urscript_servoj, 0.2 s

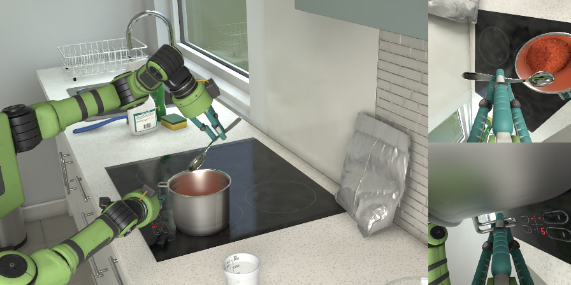R joints 64 -5 -88 80 -76 21 -162, 360 335 63, -13 95 -28, 53 -17 -83, 12. L joints 96 64 -69 105 66 -112 23, 503 413 221, 34 39 -86, -3 -91 -42, 17. Torso joints 724. Camera 1026 -760 710, -39 84 -37, 92 39 -6
servoj([1.1221, -0.0924, -1.5332, 1.3912, -1.3346, 0.3603, -2.8193]) # right
rq_move(225) # right
servoj([1.6740, 1.1253, -1.1968, 1.8270, 1.1519, -1.9560, 0.4005]) # left
rq_move(212) # left
set_torso([0.724])

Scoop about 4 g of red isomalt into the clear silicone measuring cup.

servoj([1.1223, -0.0915, -1.5337, 1.3928, -1.3356, 0.3583, -2.8172]) # right
rq_move(255) # right
servoj([1.7054, 1.0905, -1.2417, 1.8633, 1.1118, -1.9474, 0.4115]) # left
rq_move(255) # left
